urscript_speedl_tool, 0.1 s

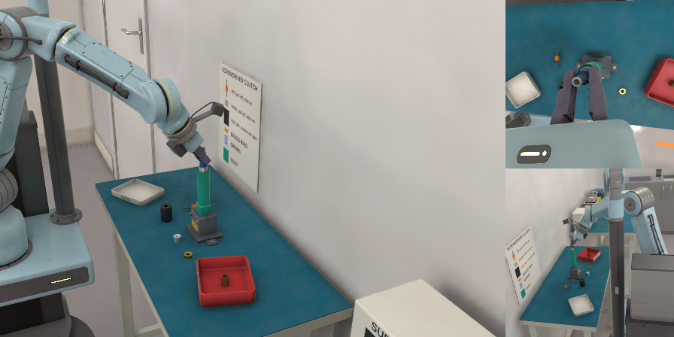R -97 466 1084, 45 81 37, 62 1 -78, 16. Base. Camera 669, 1 41 91, 100 -3 0

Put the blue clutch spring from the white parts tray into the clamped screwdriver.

speedl(in_tool([0.012, 0.005, -0.004, -0.01, 0.05, 0.00]), a=5)
rq_move(149)
set_base([0.000, 0.000, 0.00])
